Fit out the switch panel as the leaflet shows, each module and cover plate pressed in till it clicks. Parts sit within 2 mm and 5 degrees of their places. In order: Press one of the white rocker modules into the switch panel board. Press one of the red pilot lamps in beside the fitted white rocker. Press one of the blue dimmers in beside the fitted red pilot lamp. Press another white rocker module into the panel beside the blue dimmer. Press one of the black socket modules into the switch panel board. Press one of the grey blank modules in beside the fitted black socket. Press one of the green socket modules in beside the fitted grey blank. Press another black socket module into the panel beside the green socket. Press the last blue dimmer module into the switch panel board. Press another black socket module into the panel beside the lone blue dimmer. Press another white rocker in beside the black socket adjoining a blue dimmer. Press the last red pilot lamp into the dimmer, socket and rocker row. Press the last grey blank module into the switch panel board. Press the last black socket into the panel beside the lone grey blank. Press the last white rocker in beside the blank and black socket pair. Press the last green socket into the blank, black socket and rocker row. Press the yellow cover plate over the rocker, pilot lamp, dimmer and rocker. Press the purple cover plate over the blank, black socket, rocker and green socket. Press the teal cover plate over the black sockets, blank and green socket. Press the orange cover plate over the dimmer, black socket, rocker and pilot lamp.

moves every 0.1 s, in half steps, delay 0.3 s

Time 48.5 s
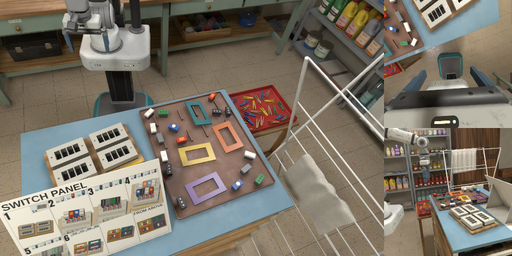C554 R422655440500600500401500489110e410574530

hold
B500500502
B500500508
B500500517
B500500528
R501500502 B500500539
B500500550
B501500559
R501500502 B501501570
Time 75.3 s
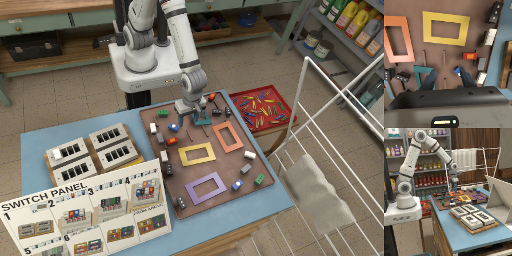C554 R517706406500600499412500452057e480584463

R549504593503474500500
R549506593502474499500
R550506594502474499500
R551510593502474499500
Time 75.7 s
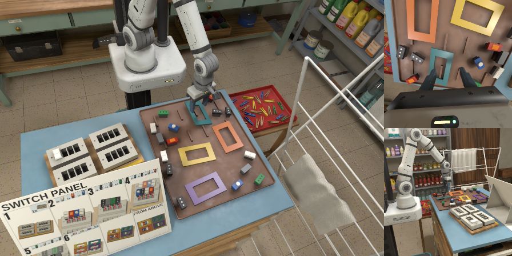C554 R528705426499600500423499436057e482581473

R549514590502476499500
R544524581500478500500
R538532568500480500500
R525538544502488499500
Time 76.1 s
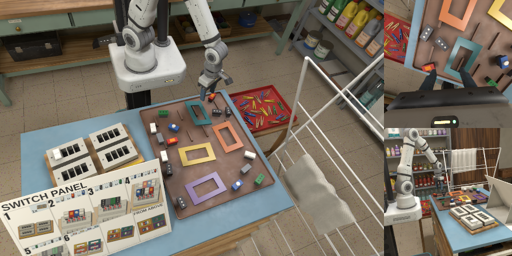C554 R539707446500600500436500423057e484580480

R512538524502494499500
R505528509
R503518503
R500512500
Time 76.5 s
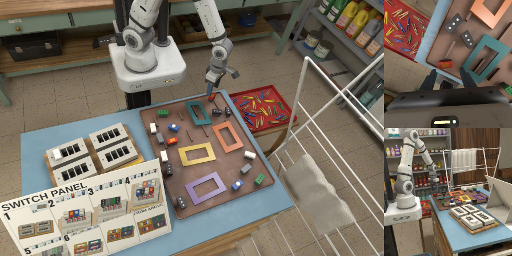C554 R545712457500600499445499416057e491582483

R499508498
R500506500
hold
R500502500
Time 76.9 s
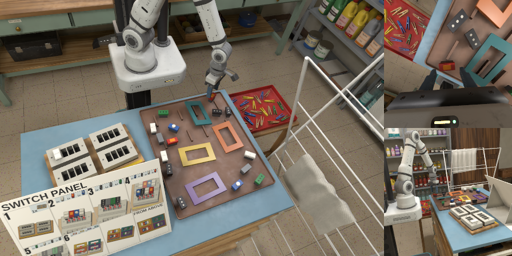C554 R546717459500600500446500416057e495583482

hold
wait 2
R504510502501498502500
R507520502
R506524500
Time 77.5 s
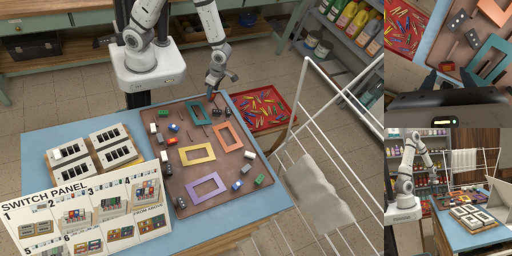C554 R546718459500600500446500416057e496584481

R500522500
hold
R500504500
R500500500
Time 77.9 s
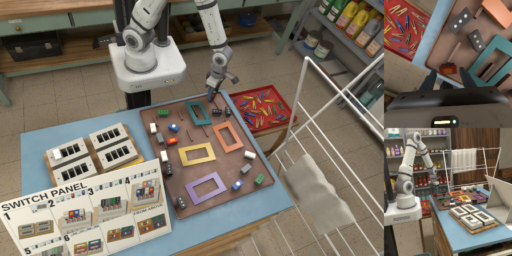C554 R547722459499600500447500415057e499586480

hold
R500500500500500500477
hold
hold
hold
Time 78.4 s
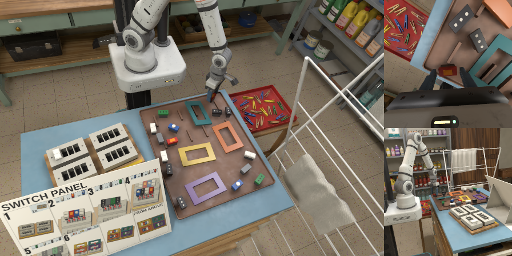C554 R547723459499600500447500415057e501586480

hold
hold
R500496500
R497478500
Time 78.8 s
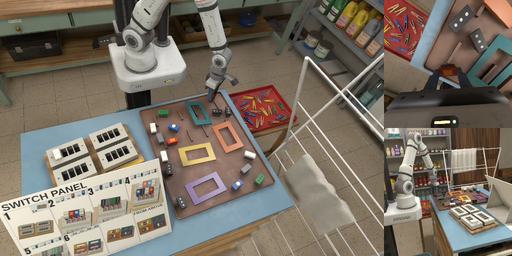C554 R547723459499600500447500415044e501586480

R496454498
R485430492500504500500
R473418484500512500500
R451420471500520500500
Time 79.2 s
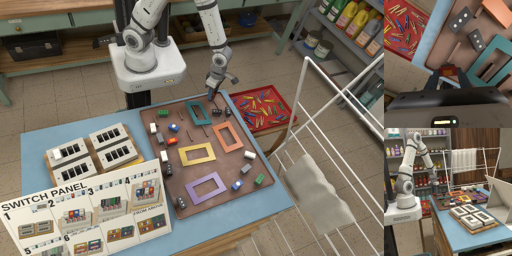C554 R547722459499600500447500415043e499586480

R433432460500526500500
R419452449500532500500
R409472444500536503500
R405488442500538503500
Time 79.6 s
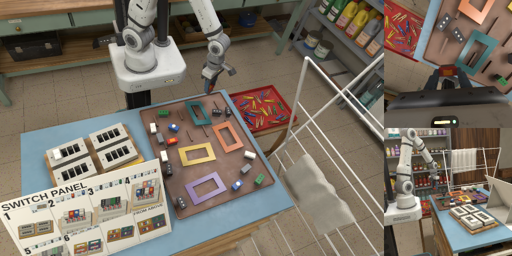C554 R539704454500600500438500421043e484579485

R405498442498540501500
R404502441498540501500
R404502441498538501500
R405502439500538503500
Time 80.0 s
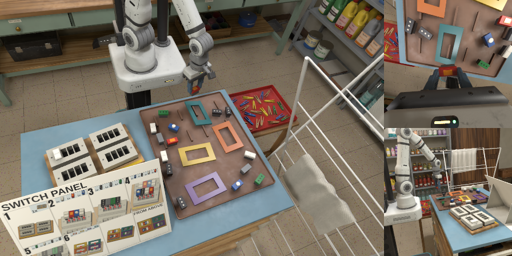C554 R520698442500600501420501440043e470576488

R404502441500540503500
R402502439498540501500
R402502439498538501500
R402502439500538503500
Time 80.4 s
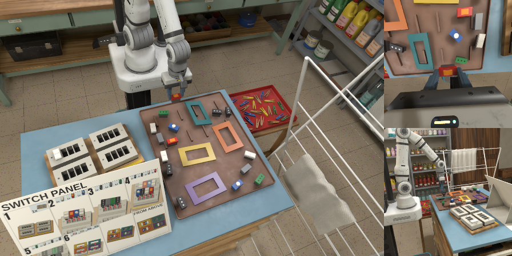C554 R500698430500600501406501465043e465575487

R405502439500538503500
R404502438500540503500
R402502439500540503500
R402502439498538501500
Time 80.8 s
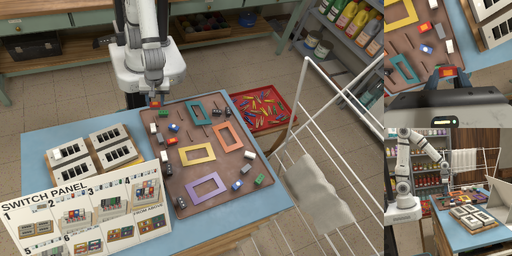C554 R479699417501600501400501493043e462576483

R402502439498538501500
R402502439500540503500
R402502439500540503500
R402502439500538503500
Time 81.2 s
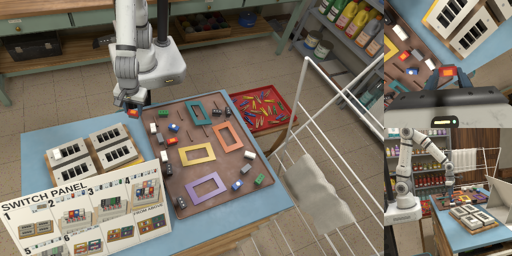C554 R459699405501600501402501521043e458577475

R402502439498538501500
R404502438498538501500
R404502438498540501500
R402504439500540503500
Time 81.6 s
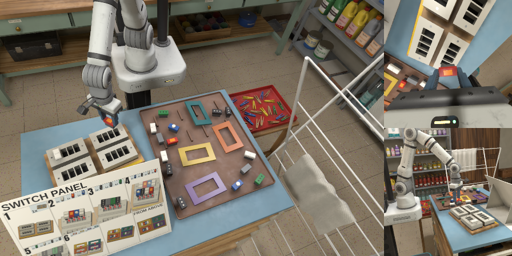C554 R438699393500600501412500548043e452581465

R404504441500538503500
R408508442500536500500
R416510449500534500500
R436518460498526501500
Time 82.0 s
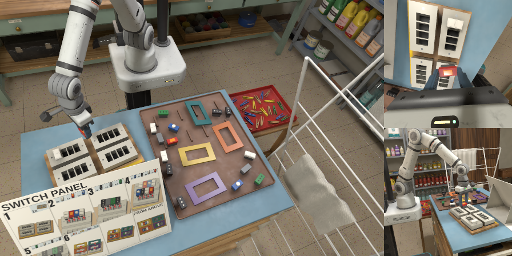C554 R418699380500600501429499571043e443586454

R458520473498516501500
R480520486498508501500
R493516495
R500512500
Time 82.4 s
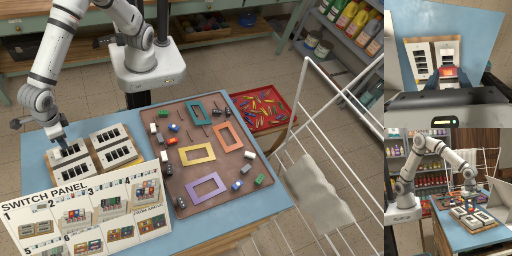C554 R403701371501600501445499583043e434594444

R501508502
R501506502
R501504502
hold
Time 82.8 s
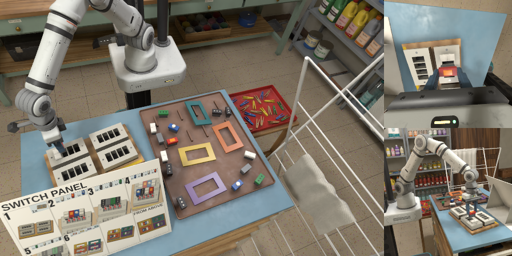C554 R401705369500600500448500585043e432596441

R500500500
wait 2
R499512498
R497522500
R497528500
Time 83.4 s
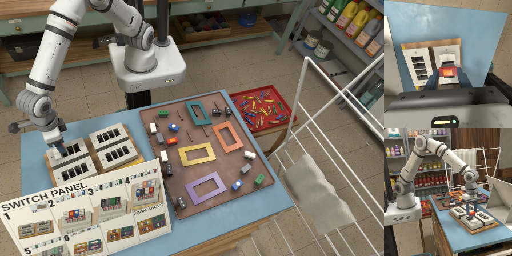C554 R401706369500600500448500585043e432597441

R500528500
R501532502
R501536502
R500538500
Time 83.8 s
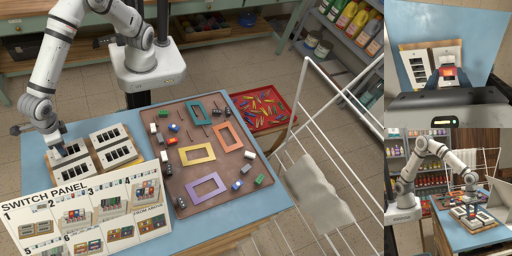C554 R400710369500600501448500585043e431598439

R500542500
R500534500
R501524502
hold
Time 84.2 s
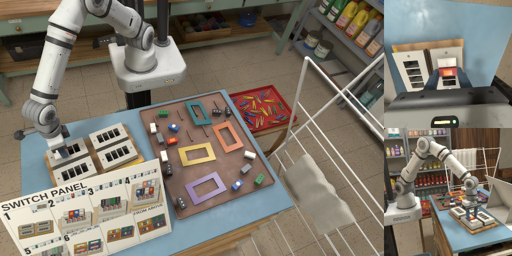C554 R400716369500600500448500585043e430601437

hold
R501510502
R501500502
R501496502
hold
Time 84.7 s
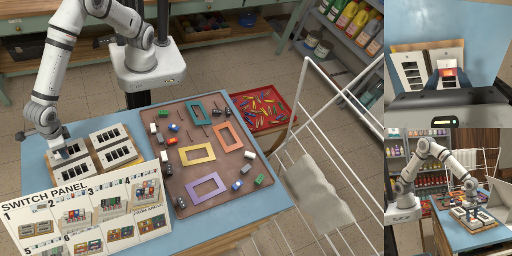C554 R400717369500600500448500585043e430601436

hold
R501496502500500500511
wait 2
R500498500
R503488500
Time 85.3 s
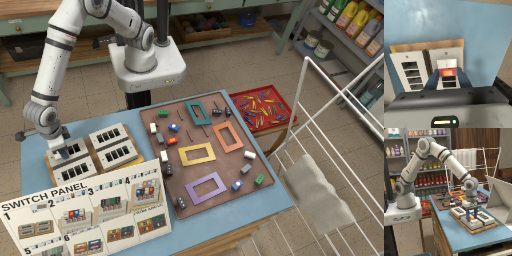C554 R400717369500600500448500585043e430601437

R508466503
R529450512500494500500
R556446523502488499500
R581456533502486499503
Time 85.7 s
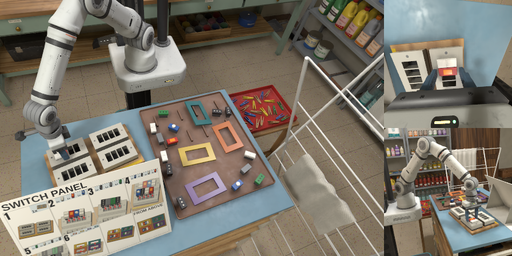C554 R401717369500600500448500585054e430600437

R598470540500484500500
R606486543500482500500
R609496543500480500500
R607502545502480499500
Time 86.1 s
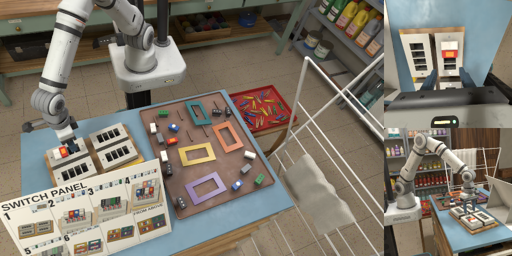C554 R409707373500600500443500582054e437593445

R607504545502480499500
R608504542500480500500
R608504542500480500500
R607504545500480497500
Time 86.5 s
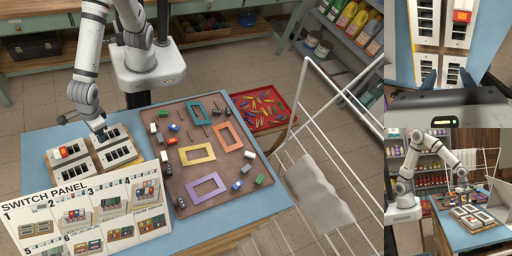C554 R434704383499600500431499573057e448586453

R607504545500480497500
R608502542500482497500
R609504543502482499500
R609504543500480500500
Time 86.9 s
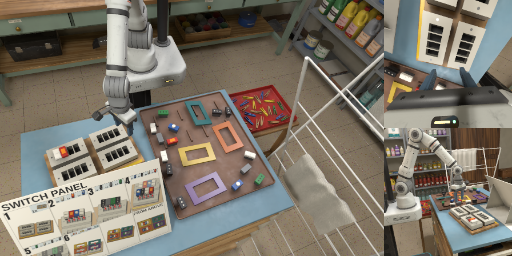C554 R457705392499600500421499562057e457582459

R608506542500480500500
R603514540500482497500
R595526537500484497500
R575536528502486499500
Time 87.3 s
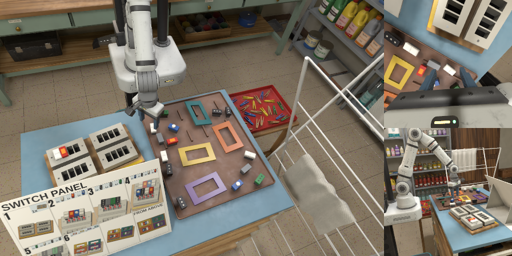C554 R477706400499600500415499552057e465581465

R546540516502492499500
R521536506
R507524502
R501516502
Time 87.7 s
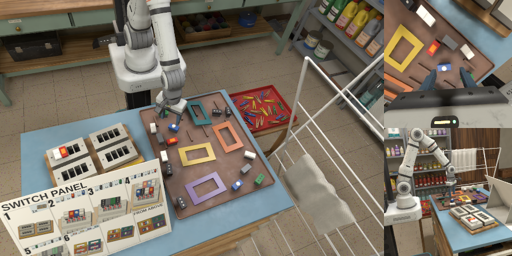C554 R500711409499600500408499539057e474582464

R500510500500498500500
R500508500
hold
R500502500
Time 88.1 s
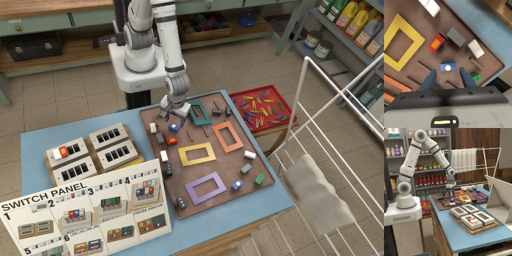C554 R502717410500600500408500538057e477584460

hold
hold
R500500500
hold
hold
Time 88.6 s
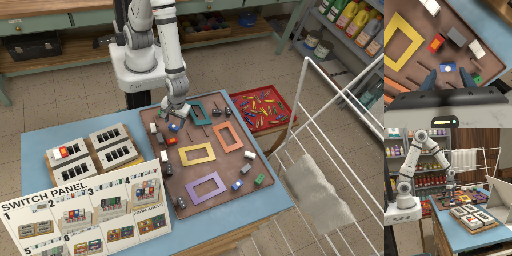C554 R502718410500600500407500538057e477585460

R499514498
R499526498
R499526498
R500518500
hold
R500502500
